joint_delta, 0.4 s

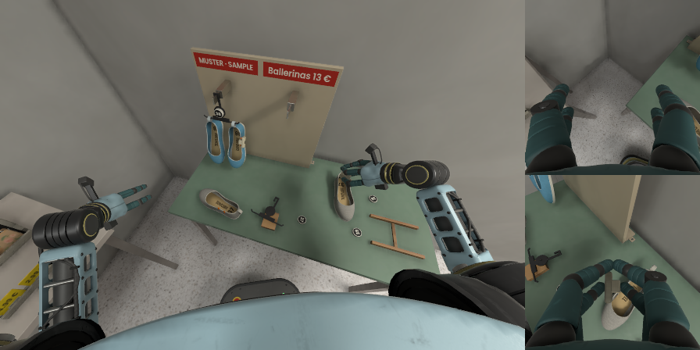R joints -21 39 24 121 63 -67 64, 453 -350 194, 61 32 -72, 47 -88 1, 0, tips 19 -5 131, 19 8 130, -19 18 131, -19 -18 131. L joints -20 16 20 136 13 -76 104, 431 390 201, 67 22 -71, 31 -95 0, 112, tips 19 66 131, 19 -66 131, -19 -66 131, -19 66 131. Torso joints 666. Base. Camera 124 -10 688, 58 -7 -81, -12 -99 0

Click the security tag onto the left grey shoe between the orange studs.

R565476314598368488619500t500502499i500497499m500495498r500505498 L500500500500501500500500m500500500 B500500500
